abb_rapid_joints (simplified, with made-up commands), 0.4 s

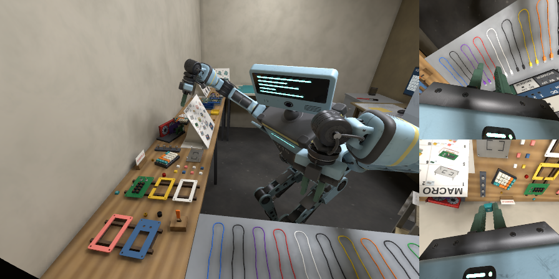R joints 165 47 -95 72 -84 104 -142, 601 -384 328, 32 -8 -95, 23 97 0, 17. L joints 19 121 41 104 125 -101 53, 433 383 252, -1 0 -100, -34 94 0, 26. Torso joints 240. Base. Camera 855 658 645, -33 -82 -46, -93 38 -1
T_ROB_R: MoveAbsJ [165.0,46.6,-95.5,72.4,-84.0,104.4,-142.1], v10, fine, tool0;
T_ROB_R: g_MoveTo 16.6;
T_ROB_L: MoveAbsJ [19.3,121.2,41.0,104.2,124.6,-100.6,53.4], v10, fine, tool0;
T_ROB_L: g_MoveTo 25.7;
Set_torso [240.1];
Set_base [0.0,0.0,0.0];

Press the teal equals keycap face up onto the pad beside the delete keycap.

T_ROB_R: MoveAbsJ [165.0,46.7,-95.5,72.4,-84.0,104.3,-142.1], v40, fine, tool0;
T_ROB_R: g_MoveTo 0.0;
T_ROB_L: MoveAbsJ [19.2,121.4,41.0,104.2,124.7,-100.6,53.5], v40, fine, tool0;
Set_base [-1.0,-13.6,0.0];
